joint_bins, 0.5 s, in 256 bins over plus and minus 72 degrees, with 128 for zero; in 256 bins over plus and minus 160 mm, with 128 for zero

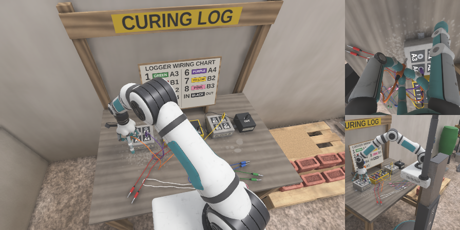R joints -32 54 82 0 49 98, 563 321 161, -7 -5 -100, 42 -91 1, 9, tips 0 -13 132, 99 -32 141, 7 8 131, -9 11 132, -89 -29 145. Torso joints 884. Base. Camera 18 176 976, 63 -12 -76, -18 -98 0

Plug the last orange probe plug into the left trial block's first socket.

132 135 113 116 136 65 0 128 128 128 128 128 128 127 130 129 128 128 128 128 128 128 128 128 128 128
